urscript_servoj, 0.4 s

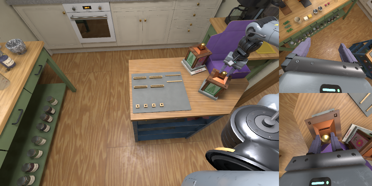R joints 73 119 -94 79 -73 12 145, 76 -775 204, 0 0 -100, 100 -7 0, 34. L joints 28 114 -2 134 -61 9 -47, 429 400 488, 64 -4 -77, -8 -100 -2, 94. Torso joints 706. Base. Head -54 59. Camera 200 -55 804, 30 -42 -86, -81 -59 0
servoj([1.2709, 2.0817, -1.6486, 1.3803, -1.2659, 0.2045, 2.5318]) # right
rq_move(163) # right
servoj([0.4863, 1.9971, -0.0375, 2.3301, -1.0694, 0.1526, -0.8139]) # left
rq_move(0) # left
set_torso([0.706])
set_base([0.000, 0.000, 0.0000])
set_head([-0.9410, 1.0287])

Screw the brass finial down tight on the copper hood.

servoj([1.2273, 2.0821, -1.6404, 1.3893, -1.2365, 0.2271, 2.3466]) # right
